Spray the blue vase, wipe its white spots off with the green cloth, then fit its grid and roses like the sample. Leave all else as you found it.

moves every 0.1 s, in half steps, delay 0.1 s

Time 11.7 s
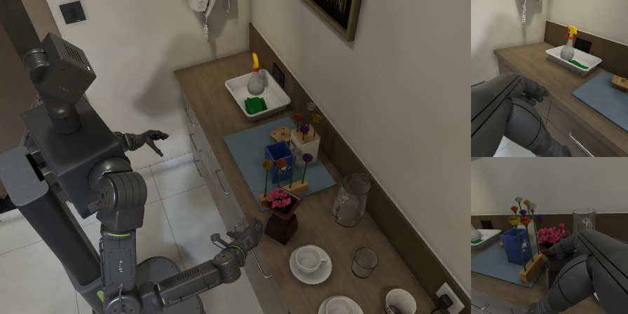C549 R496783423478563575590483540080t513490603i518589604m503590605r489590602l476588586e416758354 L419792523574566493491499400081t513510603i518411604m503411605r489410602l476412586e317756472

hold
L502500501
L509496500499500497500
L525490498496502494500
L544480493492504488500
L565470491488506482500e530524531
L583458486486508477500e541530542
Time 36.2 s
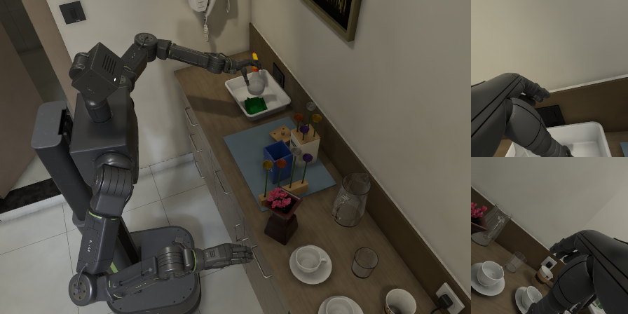C549 R490768388551585513582447521080t513490603i518589604m503590605r489590602l476588586e384779374 L512783615554584496440535428081t513510603i517414605m503411605r489409602l477415587e401738609

L480506572486452492500
L481506574487452494500
L482508573487452494500
L482508573487452494500
L480510572485452494500
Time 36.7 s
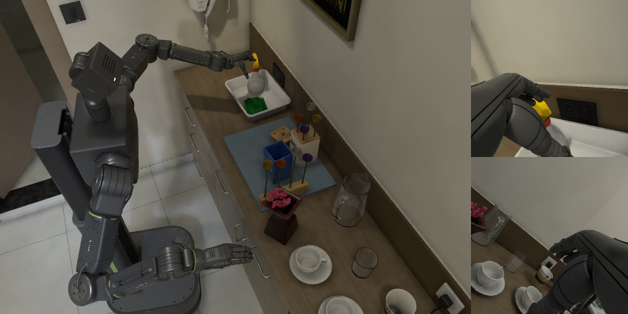C549 R490768388551585513582447521080t513490603i518589604m503590605r489590602l476588586e384779374 L509784630557582506469529410081t513510603i517414605m503411605r489409602l477415587e402739608

L480510572485450494500
L480512572485450494500
L480512570488452493500e533506490
L484510561490458493500
L487508549492466494500
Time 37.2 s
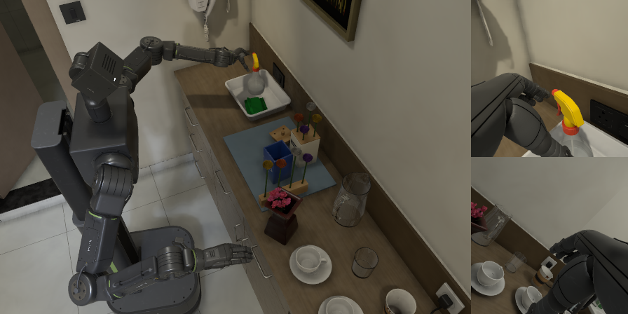C549 R490768388551585513582447521080t513490603i518589604m503590605r489590602l476588586e384778374 L505787645557580517502520402081t513510603i517414605m503411605r489409602l477415587e407741607

L491504531
hold
L496498505500496500500
hold
hold
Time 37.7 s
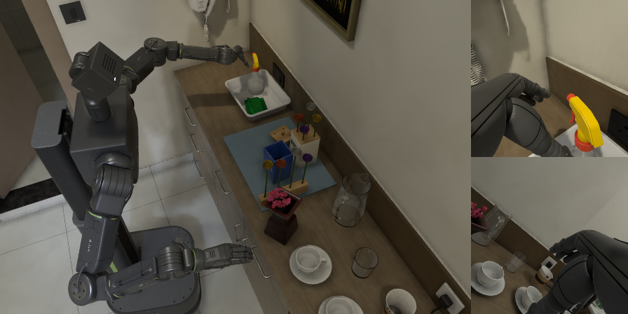C549 R490768388551585513582447521080t513490603i518589604m503590605r489590602l476588586e383778374 L504788652556580523517516403081t513510603i517414605m503411605r489409602l477415587e410741606

hold
hold
L499498497
L500498496
hold
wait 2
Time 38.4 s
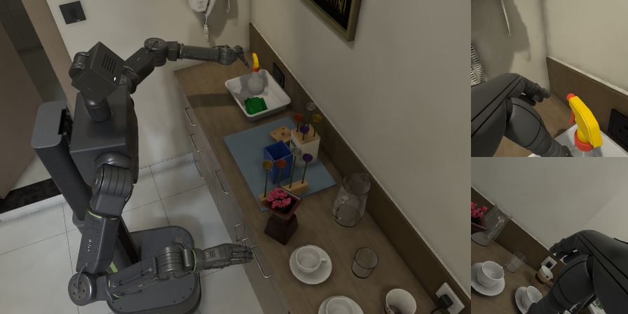C549 R490768388551585513582447521080t513490603i518589604m503590605r489590602l476588586e383778374 L504788652556580523517516403081t513510603i517414605m503411605r489409602l477415587e411741605

hold
Lm500501500
Li499497499m500513500r500508501l500499499
Li497497499m500539488r500533497l501515504
Li496497499m501547471r501554475l504541497
Lm502537460r502547458l505552475
Lm502517468r502525461l503536461
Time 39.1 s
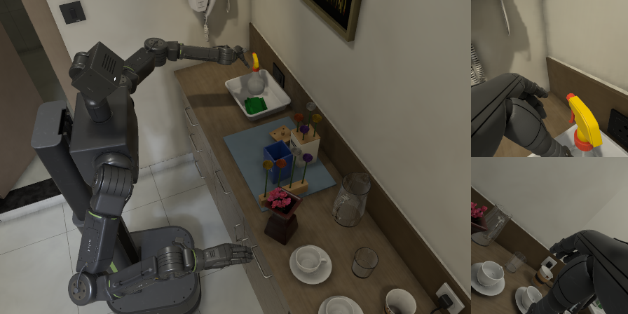C549 R490768388551585513582447521080t513490603i518589604m503590605r489590602l476588586e383778374 L504788652556580523517516403065t513510603i514412604m504454587r491454591l479443590e411742605

Lr500504477l502514468
Lr500500493l500501484
Lr500500495l501500495
L506506502l501500498
L518522508500502500500r501500498l501500498
